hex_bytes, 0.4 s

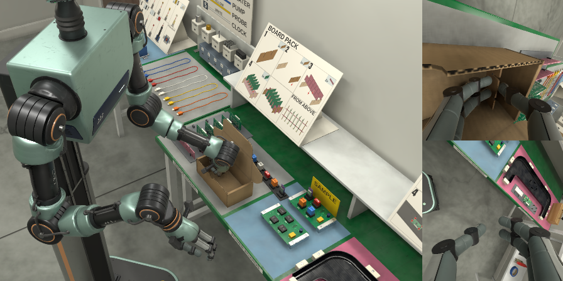R -23 1050 732, 49 87 2, 83 -46 -31, 20, tips 0 -19 145, 12 18 146, -12 18 146. L 9 1304 1311, -18 80 57, -52 -57 64, 9, tips 0 17 145, 12 -9 147, -12 -9 147. Base. Camera 1341, 0 67 75, 100 0 0

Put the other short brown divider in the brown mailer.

800800800800800800D6A8008008008008008008008008007F380B802800800800E8B800820801800800800800800800800800800
